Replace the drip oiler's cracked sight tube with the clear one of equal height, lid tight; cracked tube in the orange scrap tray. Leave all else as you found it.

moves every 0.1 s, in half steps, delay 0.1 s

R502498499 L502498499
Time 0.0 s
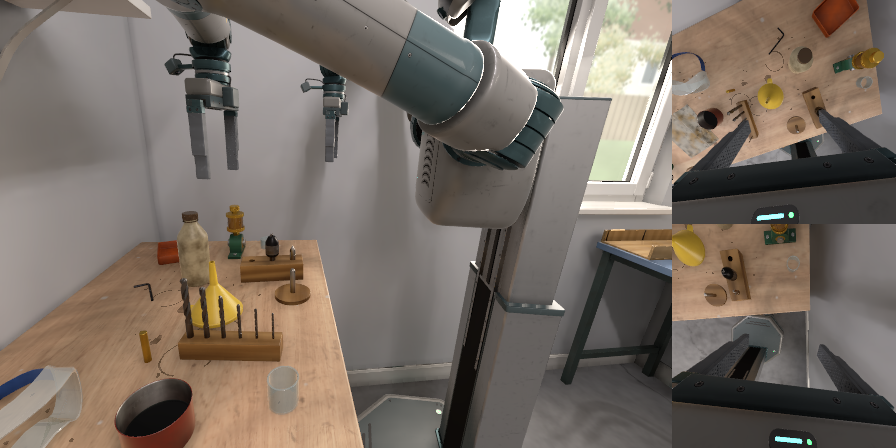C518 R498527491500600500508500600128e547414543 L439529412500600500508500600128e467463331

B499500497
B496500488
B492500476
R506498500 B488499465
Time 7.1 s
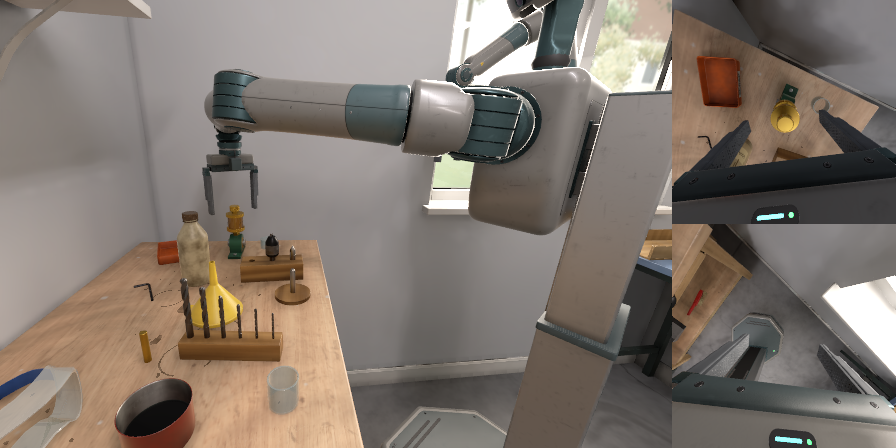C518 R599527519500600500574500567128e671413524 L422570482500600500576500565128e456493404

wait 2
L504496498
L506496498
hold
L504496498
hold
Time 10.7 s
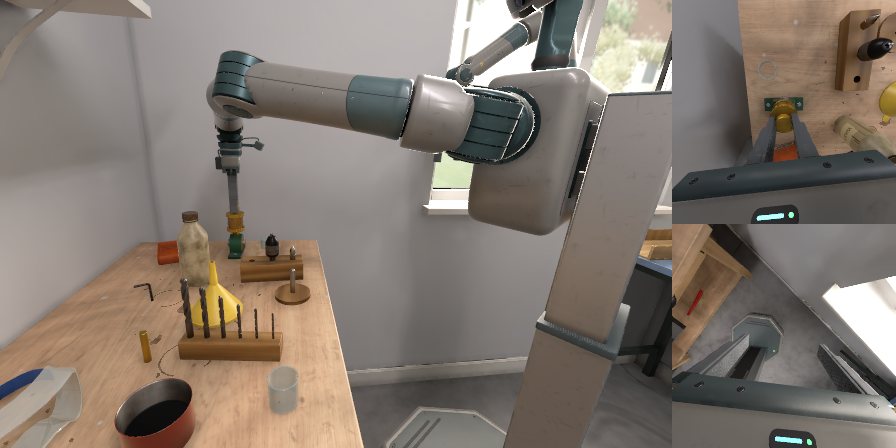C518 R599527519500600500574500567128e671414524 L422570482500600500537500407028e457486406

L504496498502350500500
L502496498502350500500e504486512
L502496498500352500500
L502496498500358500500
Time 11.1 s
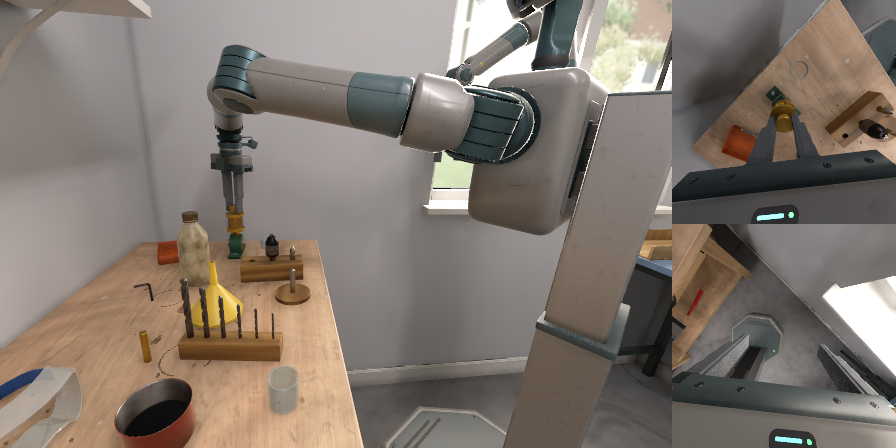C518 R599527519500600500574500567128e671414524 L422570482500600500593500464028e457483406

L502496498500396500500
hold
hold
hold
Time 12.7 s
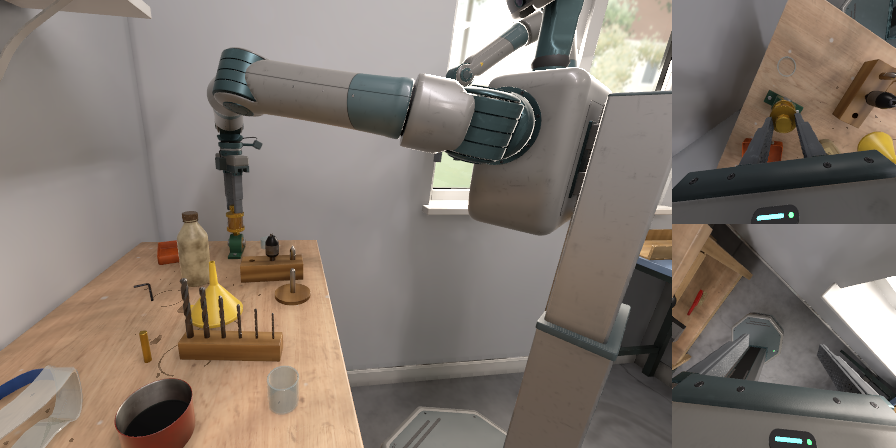C518 R599527519500600500574500567128e671414524 L422570482500600500569500428040e457484406

L502498498500652500500
L502498498500652500500
L502498498500652500500
L502498498502652500500e500508500
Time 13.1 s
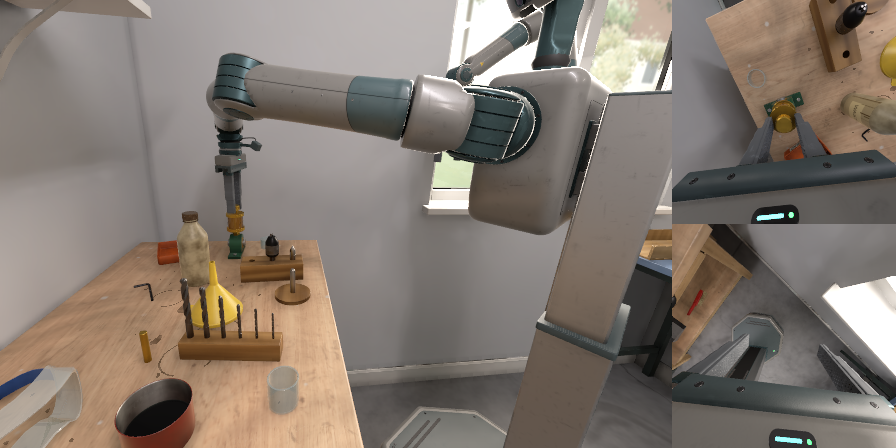C518 R599527519500600500574500567128e671413524 L422570482500600500483500402040e457487406

L502498498502652500500
L502498498500652500500
L502496498500652502500
L502498498500652502500
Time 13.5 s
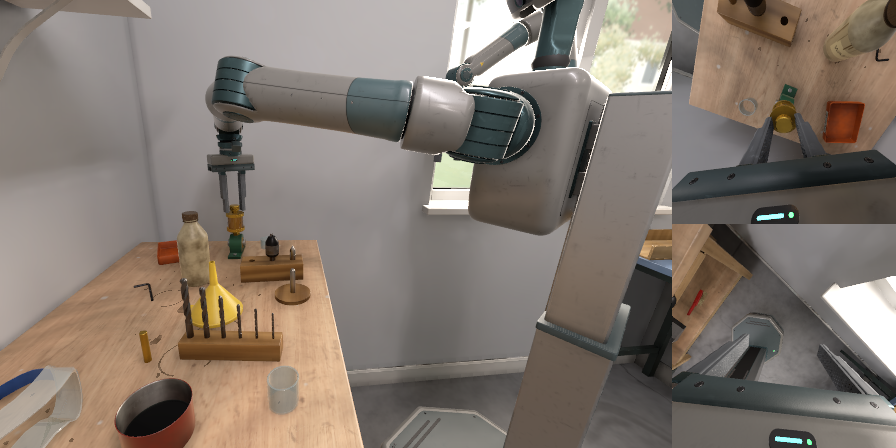C518 R599527519500600500574500567128e671414524 L422570482500600500415500447040e456488405

L504498500500652500500
L502498500500652500500
L502496500500650500500
L502498498500650500500e500508508
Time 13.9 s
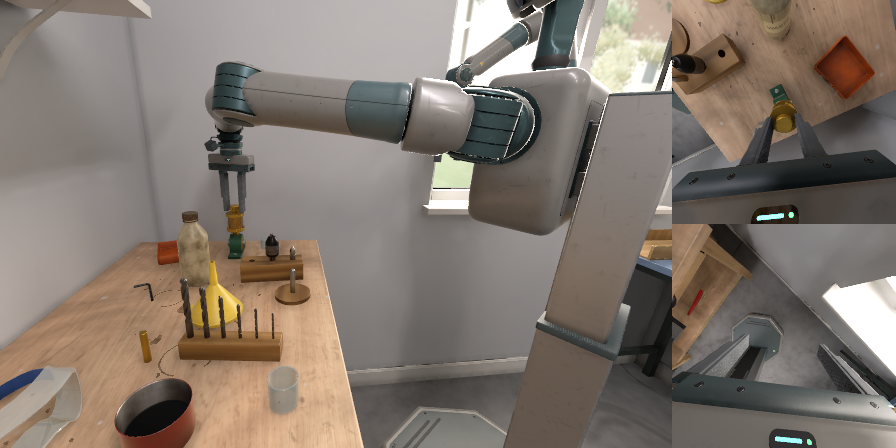C518 R599527519500600500574500567128e671414524 L422570482500600500404500527040e456490405

L502498498500652500500
L502498498500652500500
L502498498500652500500
L502498500500652500500
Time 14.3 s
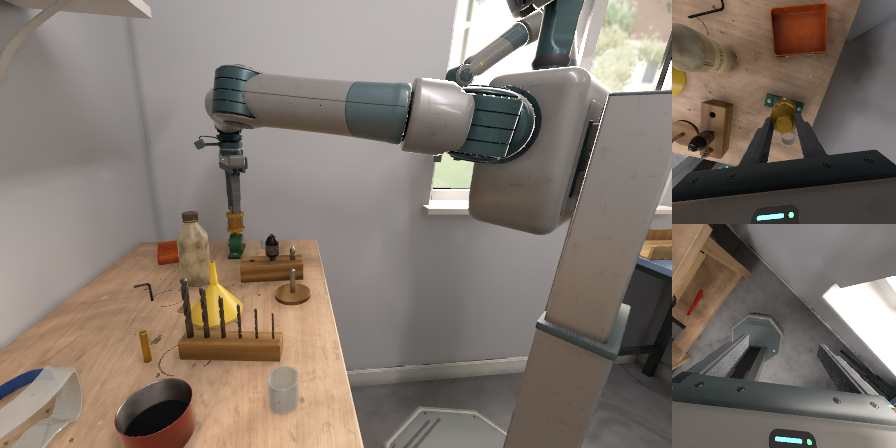C518 R599527519500600500574500567128e671413524 L422570482500600500456500590040e456491404

L504498500500652500500
L504498498500652500500e502502506
L502498498500652502500
L502496498500644502500
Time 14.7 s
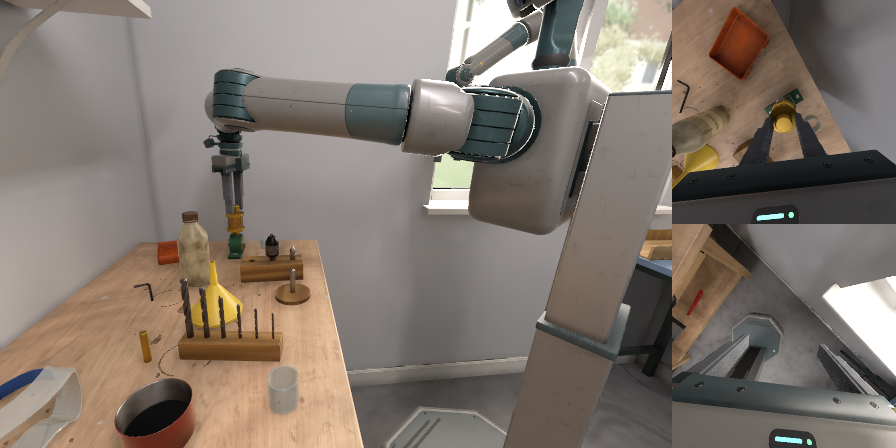C518 R599527519500600500574500567128e671413524 L422570482500600500537500593040e456493404

L502496498500606500500
hold
L502498498500526500500
hold
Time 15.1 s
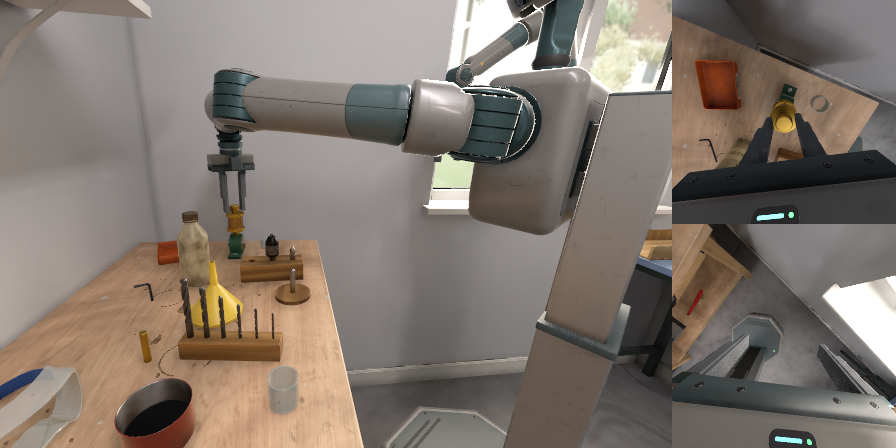C518 R599527519500600500574500567128e671413524 L422570482500600500580500560040e456493404

hold
hold
L502498498500454500460
L502498500500408500500
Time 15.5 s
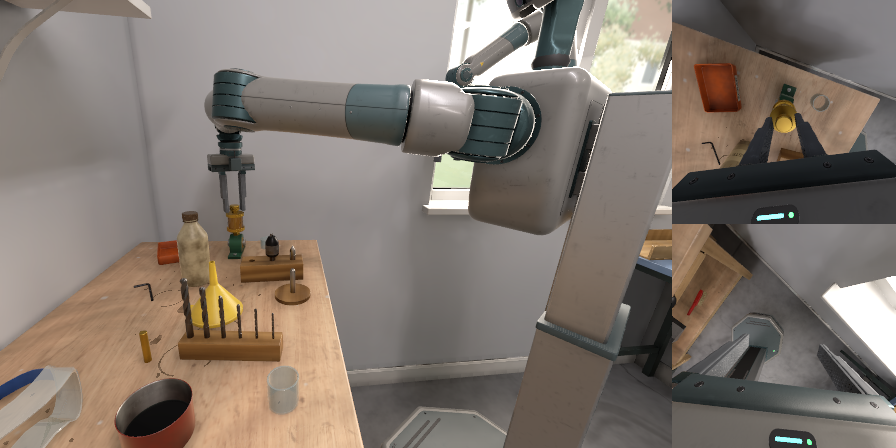C518 R599527519500600500574500567128e671413524 L422570482500600500581500559038e456493404

L502498500500372500500
L502498498500358500500
L502498498500354500500
L502498498500352500500e502494510
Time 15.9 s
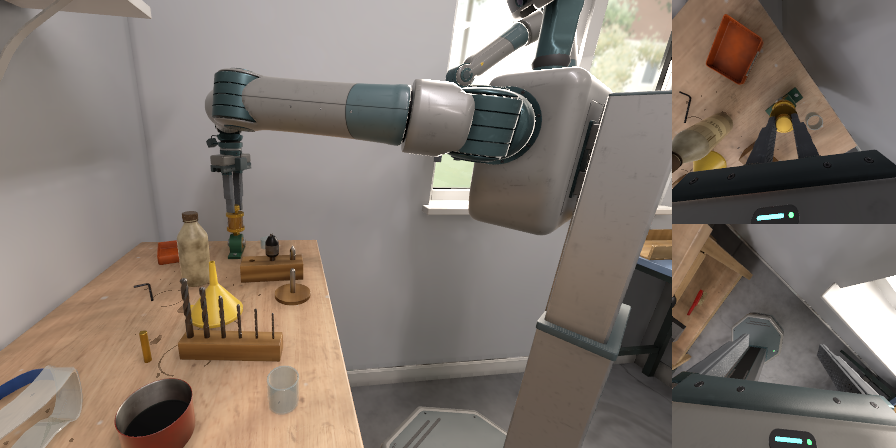C518 R599527519500600500574500567128e671413524 L422570482500600500527500596029e456493404

L502498498500350500500
L502498498500350500500
L502498498500350500500
L502498498500350500500e504490508
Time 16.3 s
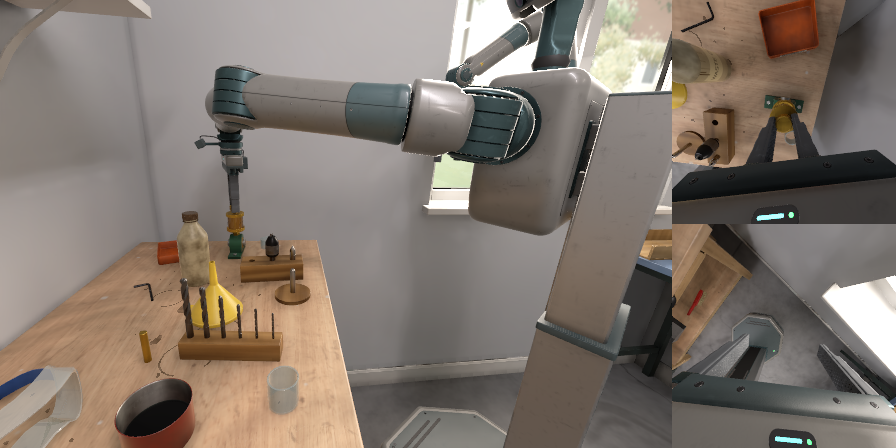C518 R599527519500600500574500567128e671414524 L422570482500600500457500590029e456491404

L502498498500350500500
L502498498500350500500
L502498498500350500500
L502498498500350500500
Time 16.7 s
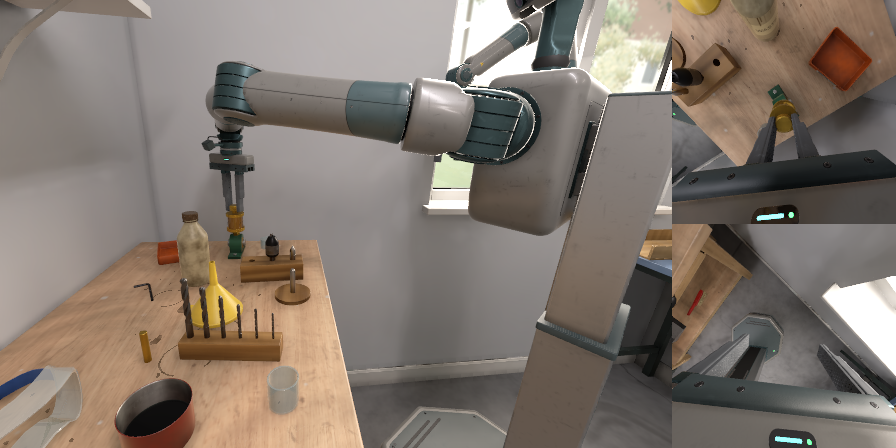C518 R599527519500600500574500567128e671414524 L422569483500600500402500520029e456490405

L504498496500350500500
L504498496502352500500e500492508
L504498496502352500500
L504498498502350500500
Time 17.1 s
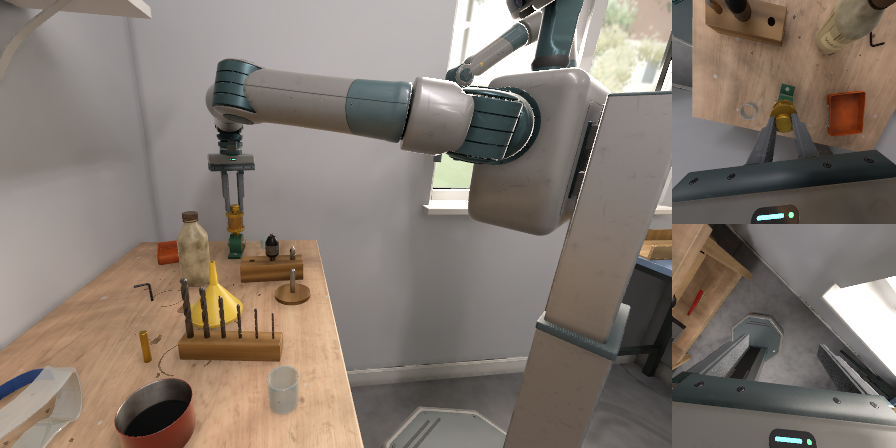C518 R599527519500600500574500567128e671414524 L422569483500600500413500450029e456489405

L504498498500350500500
L504498498500350500500e504490514
L504498498500350500500
L504498498500350500500
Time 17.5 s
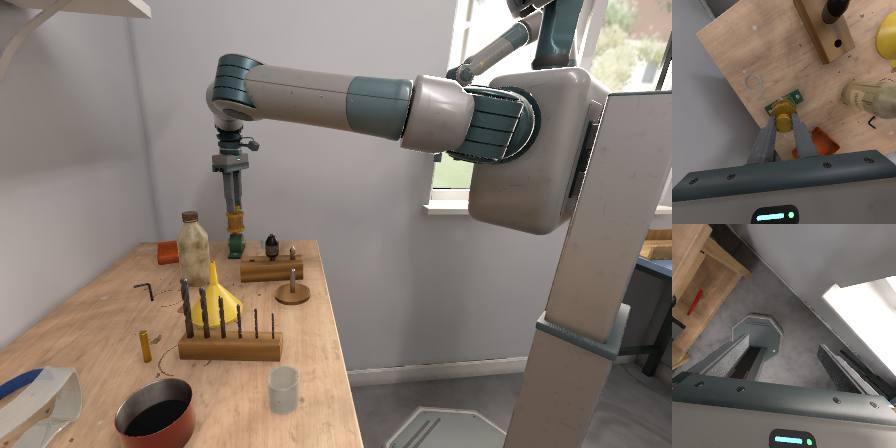C518 R599527519500600500574500567128e671413524 L422569482500600500478500403029e457487405

L504498498500350500500
L504498498500352500500
L504498498500352500500e506486510
L504498498500350500500
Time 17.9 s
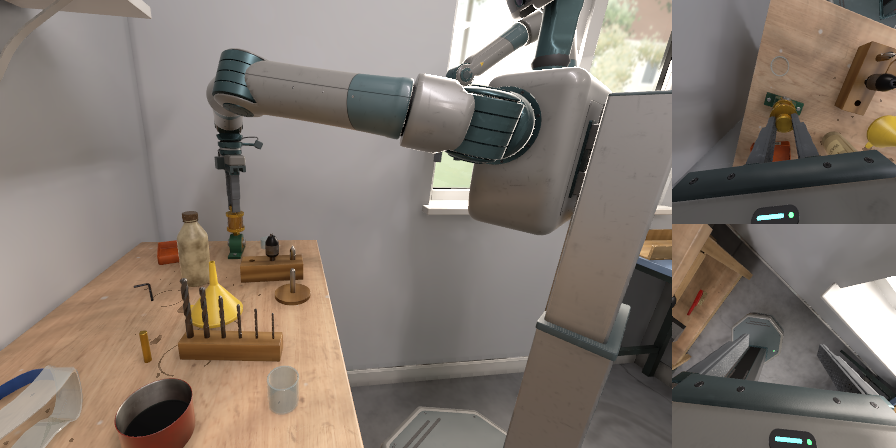C518 R599527519500600500574500567128e671413524 L422569482500600500564500423029e457485406

L504498498500350500500
L504498500500358500500
L504498500500396500500
hold
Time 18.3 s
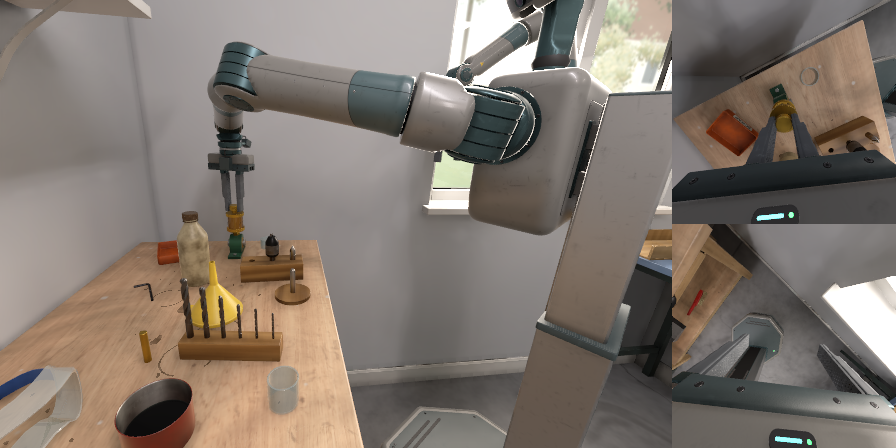C518 R599527519500600500574500567128e671414524 L422569482500600500599500484029e458482407

hold
hold
hold
hold
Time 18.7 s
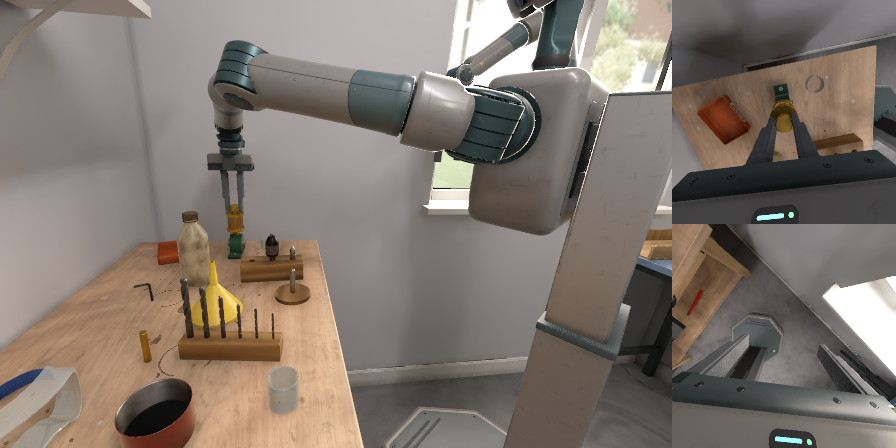C518 R599527519500600500574500567128e671414524 L422569482500600500600500510029e458482407

L504498500500546500512
L504498500500592500500
L502498498500628500500
L500498498500642500500
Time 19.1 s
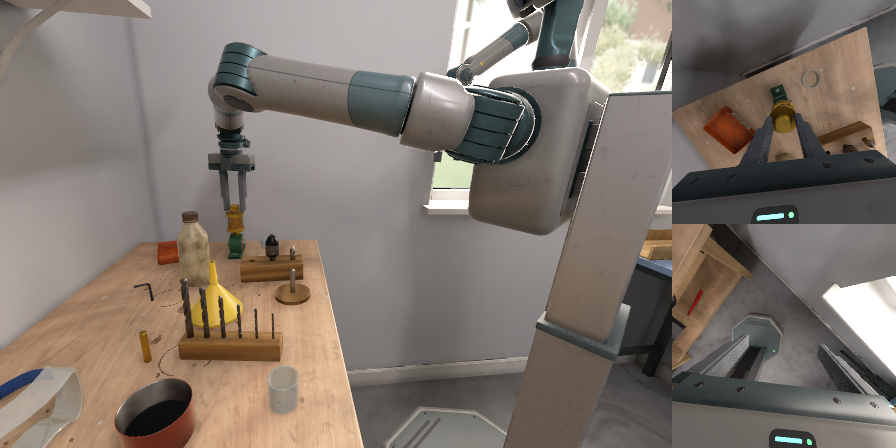C518 R599527519500600500574500567128e671414524 L422569483500600500598500482041e458482407

L500498496500648500500e500512500
L502498498502650500500
L502498498502650502500
L502498498500650502500
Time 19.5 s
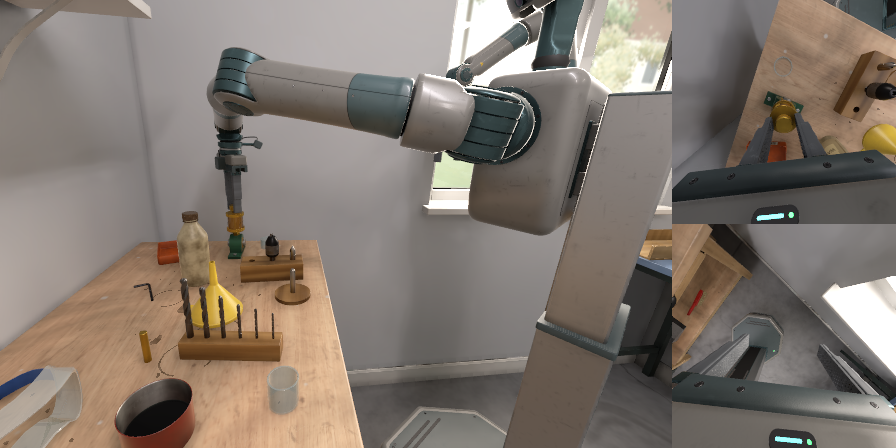C518 R599527519500600500574500567128e671414524 L422569482500600500555500416041e457484406

L502498498500652502500
L502498498500652500500
L502498500500652500500
L502498498500650500500e500510504
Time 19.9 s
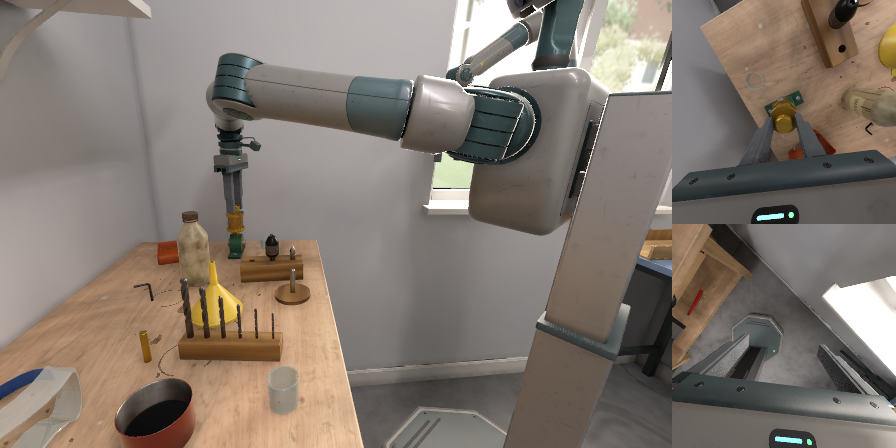C518 R599527519500600500574500567128e671414524 L422570482500600500475500403041e457487405

L502496498500650500500
L504498498500650500500
L504498500500652500500
L502498500500652500500
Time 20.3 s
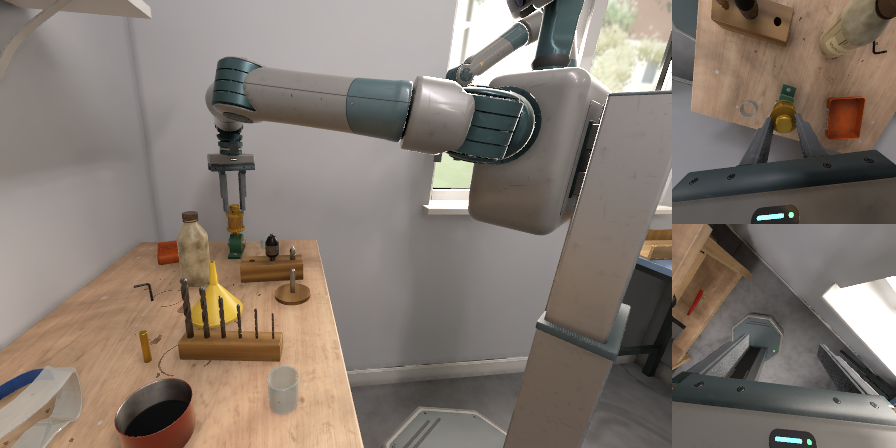C518 R599527519500600500574500567128e671414524 L422569482500600500412500453041e456488405

L502498498500652500500
L502496498500650500500
L502498498500650500500e502506504
L502498500500652500500
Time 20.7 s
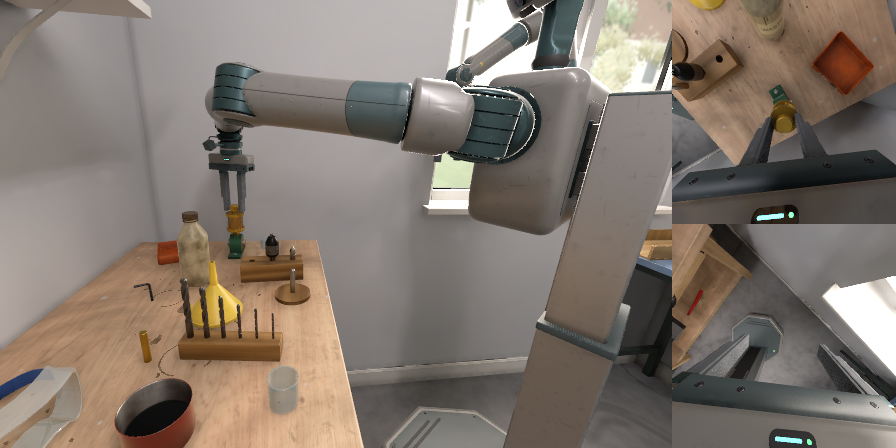C518 R599527519500600500574500567128e671414524 L422569482500600500406500534041e456490404

L502498500500652500500
L502496500500652500500
L502498498500650500500
L502498498500650500500
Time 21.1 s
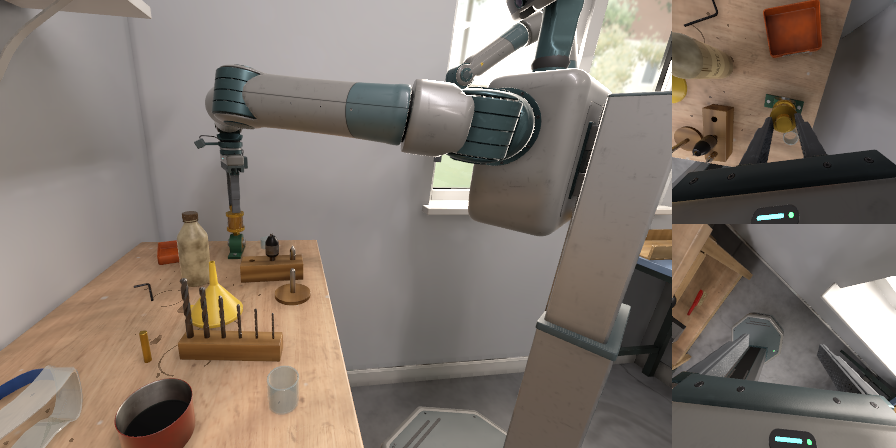C518 R599527519500600500574500567128e671414523 L422569482500600500462500593041e456491405

L504498498500650500500e500508506
L502498498500652500500
L502498498500652500500
L502498498500644500500
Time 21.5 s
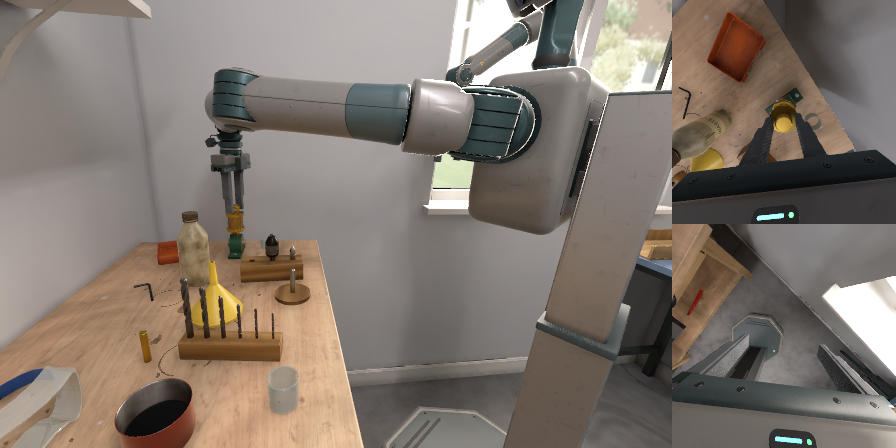C518 R599527519500600500574500568128e671413524 L422569482500600500543500590041e456492404

L502498498500604500500
L502496500500560502500
hold
hold
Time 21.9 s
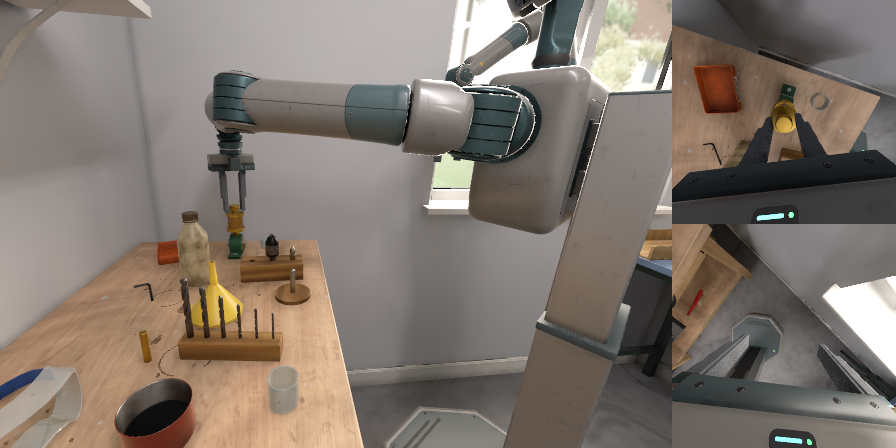C518 R599527519500600500574500567128e671413524 L422569482500600500584500555041e456494404

hold
hold
L502498498500454500460
L502498498502408500500e502492504
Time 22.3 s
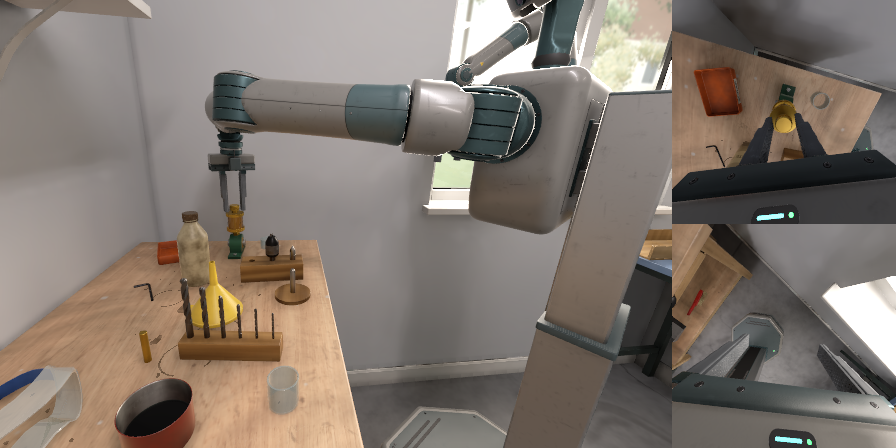C518 R599527519500600500574500567128e671413524 L422569482500600500585500553041e456493404

L502498498502372500500
L504498498502356500500
L504498498502352500500
L504498498502350500500
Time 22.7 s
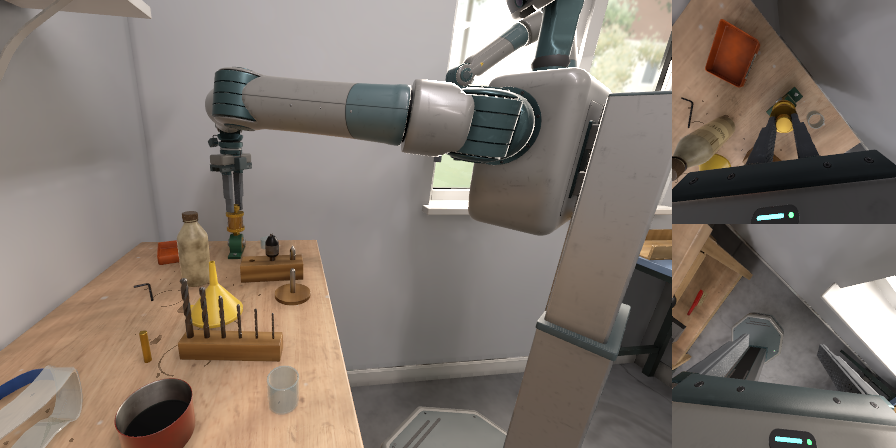C518 R599527519500600500574500567128e671414524 L422569482500600500532500595028e456492404

L504498498502350500500
L504498498502348500500e502492506
L504498498502348500500
L502498498502348500500
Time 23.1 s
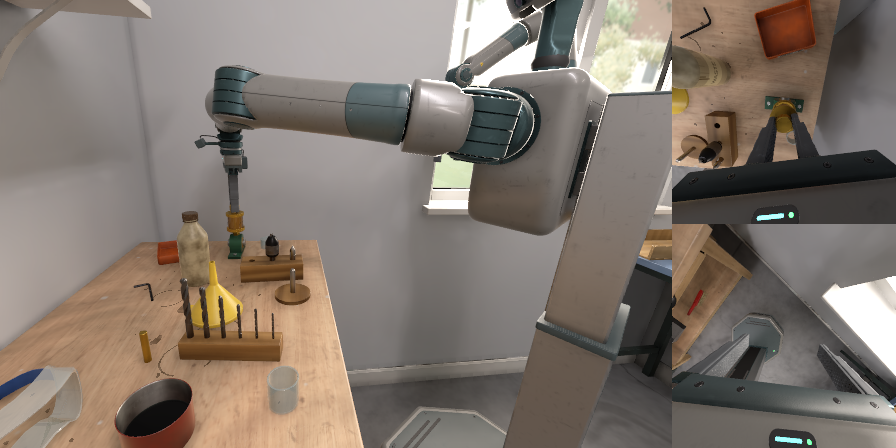C518 R599527519500600500574500567128e671414524 L422569482500600499452500588028e456491404

L504498498502350500500
L504498498502350500500
L504498498502348500500
L504498498502348500500e502490504
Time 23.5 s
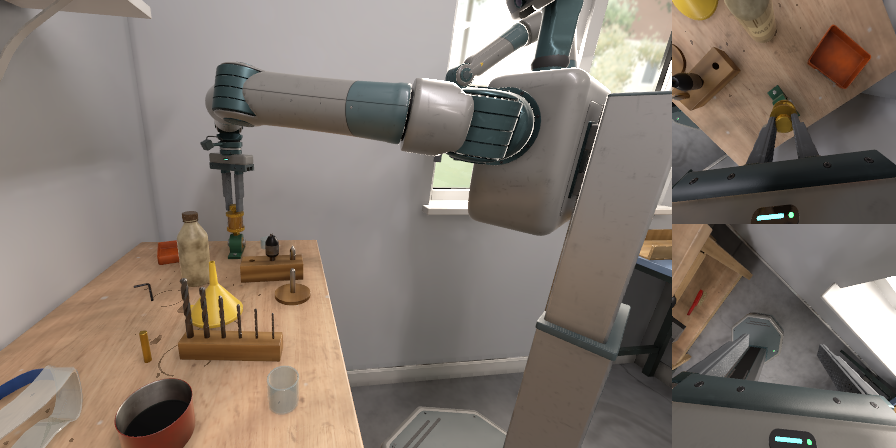C518 R599527519500600500574500567128e671414524 L422569482500600500403500524028e456490405

L504498498500348500500
L504498498500350500500
L504498498500350500500
L504498498500350500500
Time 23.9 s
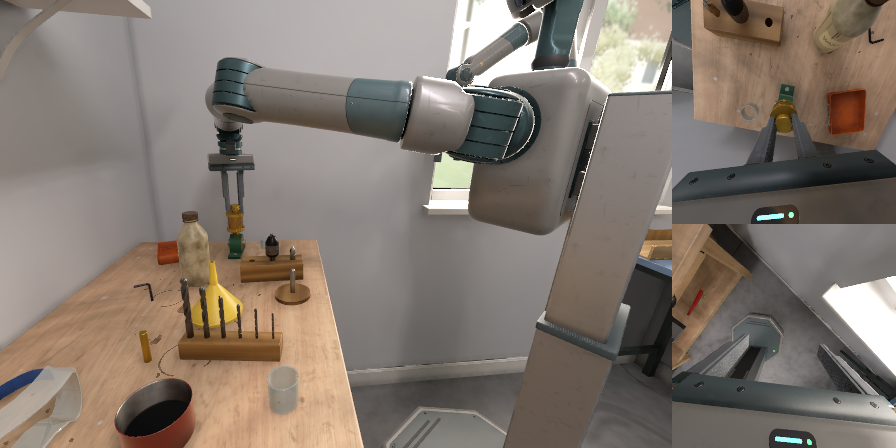C518 R599527519500600500574500567128e671414524 L422569482500600500417500444028e456488405

L504498498500348500500
L504498498500348500500e504488510
L504498498500348500500
L504498498500348500500
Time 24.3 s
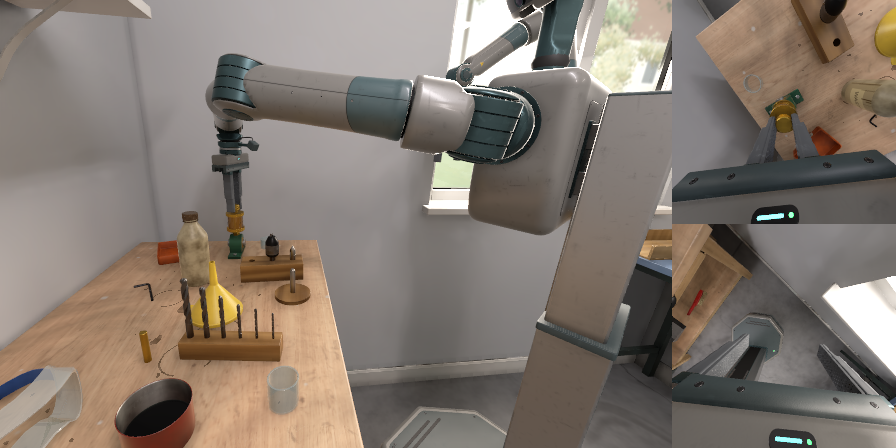C518 R599527519500600500574500567128e671413524 L422569482500600500486500401028e457487405

L504498498500348500500
L504498498500350500500
L504498498500350500500
L504498498500350500500
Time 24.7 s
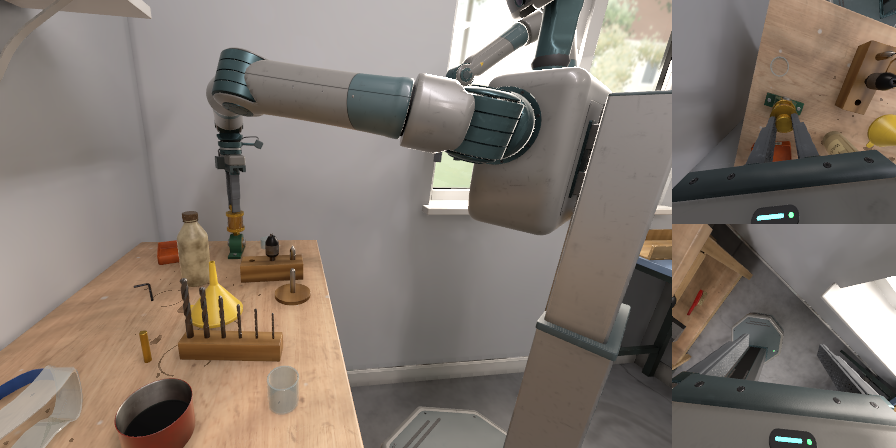C518 R599527519500600500574500567128e671413524 L422569482500600500563500423028e457485406

L504498498500348500500e506486514
L504498498500356500500
L504498498500394500500
hold
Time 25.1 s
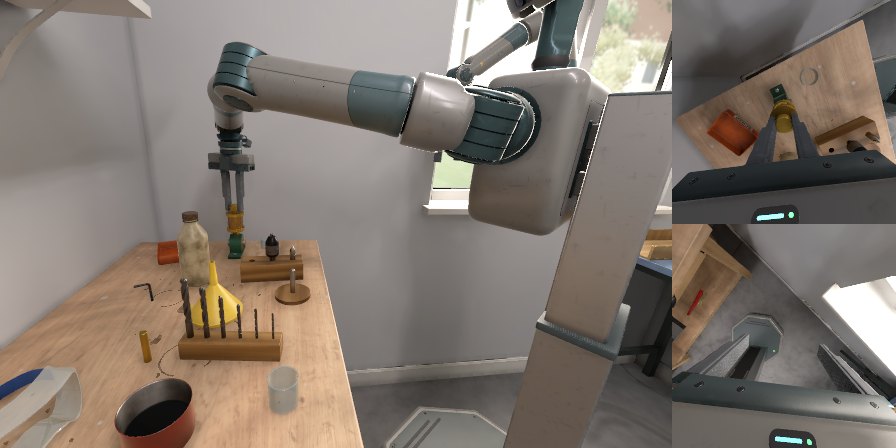C518 R599527519500600500574500567128e671414524 L422569482500600500600500492028e458482407

hold
hold
hold
hold
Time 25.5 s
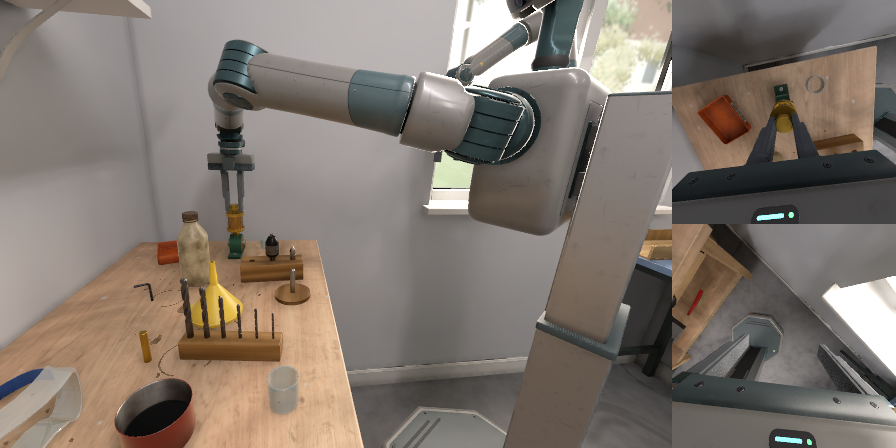C518 R599527519500600500574500567128e671414524 L422569482500600500599500510028e458481407

L504498498500546500512
L504498498500592500500
L502498498500630500500
L502496498500644500500
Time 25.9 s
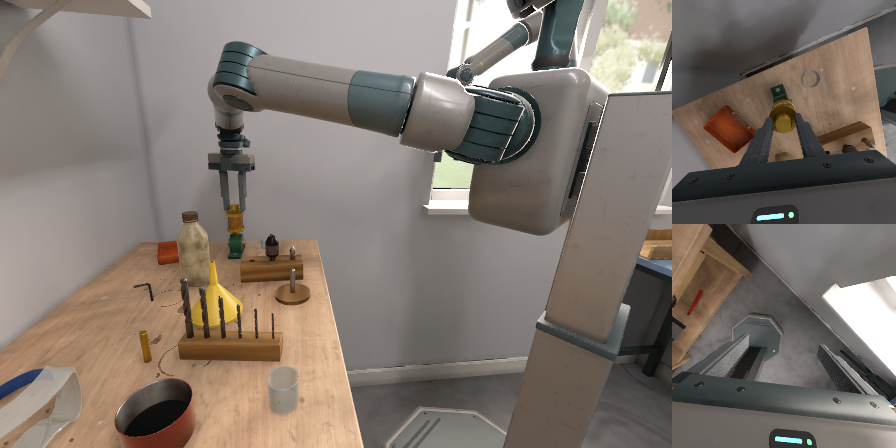C518 R599527519500600500574500567128e671414524 L422569482500600500598500482040e458482407

L502496500500650500500
L502498500500650500500e500512504
L502498498500650500500
L502498498500650500500
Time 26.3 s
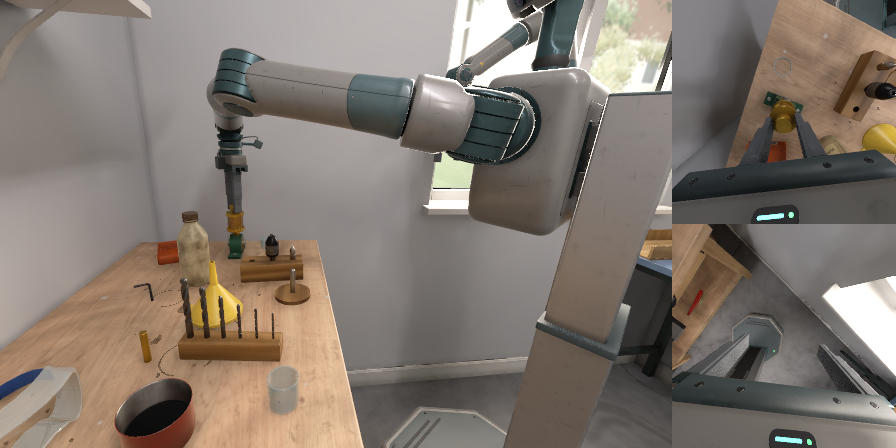C518 R599527519500600500574500567128e671414524 L422569482500600500554500416040e457485406

L502498498500652500500
L502498498500652500500
L502498498502652500500
L502498498502652500500
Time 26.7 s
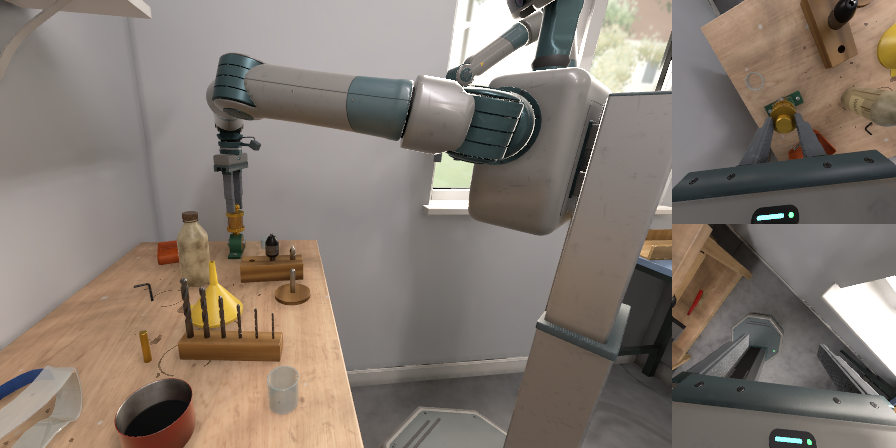C518 R599527519500600500574500567128e671414524 L422569482500600500474500403040e457487406

L502498498502652500500e500508502
L502498500500652500500
L502498500500650502500
L502496500500650502500
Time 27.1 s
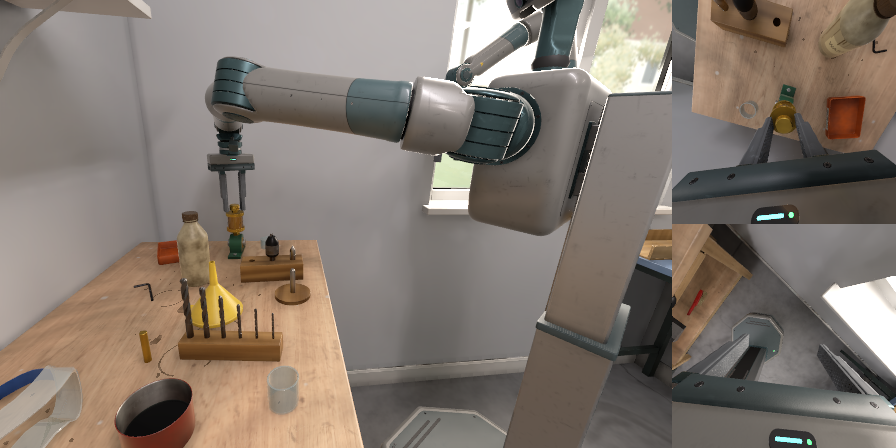C518 R599527519500600500574500567128e671414524 L422569482500600500411500454040e456488405

L502498498500652500500
L502498498500652500500
L502498498500652500500
L502498498500650500500
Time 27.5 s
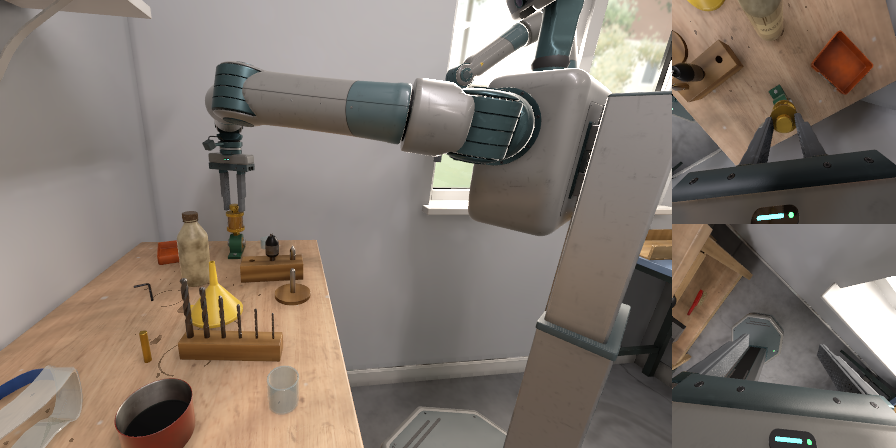C518 R599527519500600500574500567128e671414524 L422569482500600500406500535040e456490404

L502498498500650500500e500508508
L502498498500652500500
L502496500500652500500
L502498500500652500500
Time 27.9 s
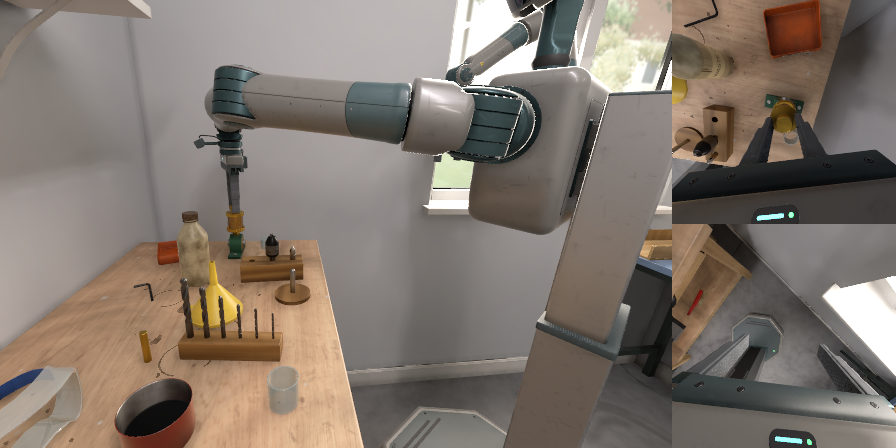C518 R599527519500600500574500568128e671413524 L422569482500600500463500593040e456491404

L502498498500652502500
L504498498500652502500
L504498498500652500500e502504506
L502496498500644500500
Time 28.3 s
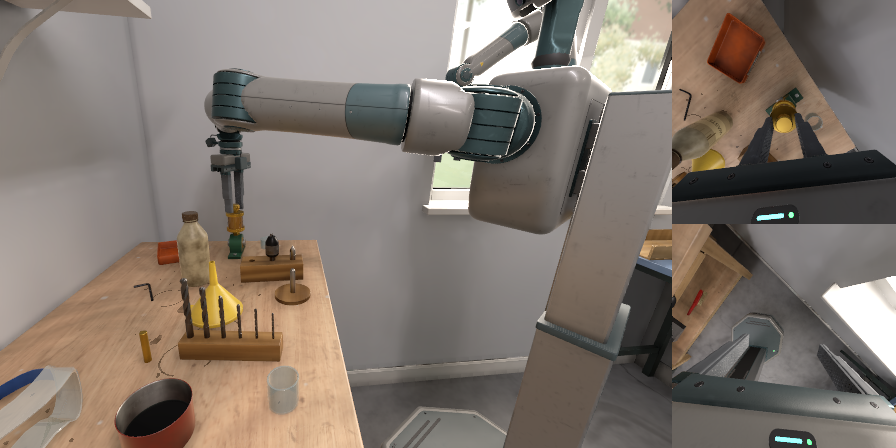C518 R599527519500600500574500567128e671413524 L422569482500600500544500590040e456493404

L502496500500604500500
L502496500500560500500
hold
L502498498
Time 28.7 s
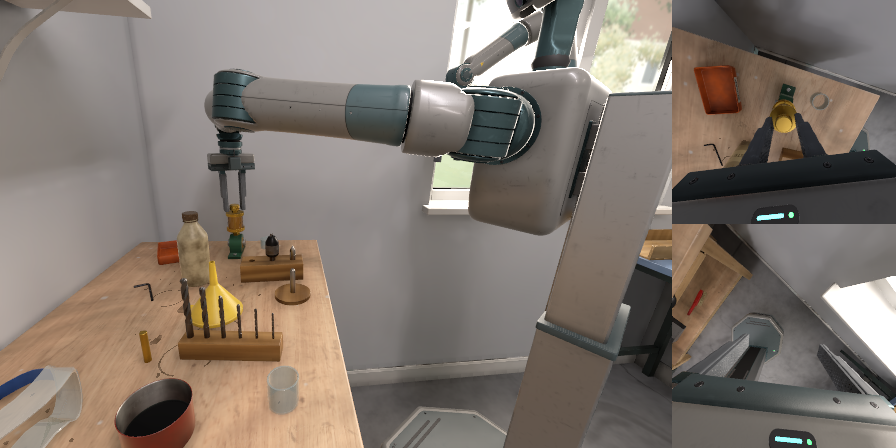C518 R599527519500600500574500567128e671414524 L422569482500600500584500554040e456493404

hold
hold
L502498498500454500460
L502498498500408500500
